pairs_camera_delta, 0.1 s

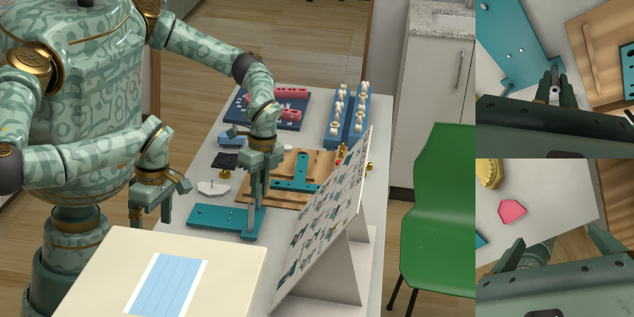R -176 149 1630, -4 90 44, -40 39 -83, 110. L 51 80 1921, -4 90 43, 74 -27 62, 15. Base. Camera 974, 4 -90 -44

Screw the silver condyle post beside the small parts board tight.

R: position x=+0 y=+0 z=+0 | L: position x=+0 y=+3 z=+2 rotation rx=-0.1 ry=+1.5 rz=+0.8 grip=-15 | base forward=+0 left=+0 turn_left=+0.0
